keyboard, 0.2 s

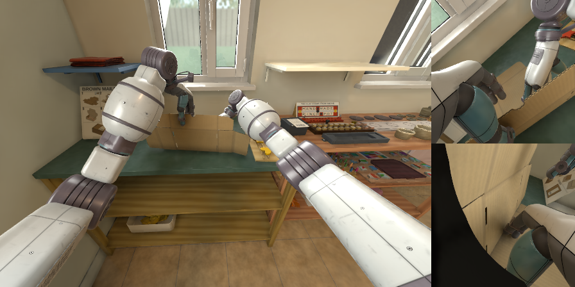R -5 420 649, -4 97 -24, -100 -5 -5, 114, tips 21 -6 153, 30 126 155, 5 130 155. L -133 264 628, -1 100 -5, -19 -5 -98, 59, tips 20 -21 153, 30 -100 154, 6 -101 155. Base. Head -3 33. Camera 444, 0 53 85, 100 0 0

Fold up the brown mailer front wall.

R> x4 middle 1 -1 0 L> d3 f4 s47 i7 l1 x6 thumb 0 1 0
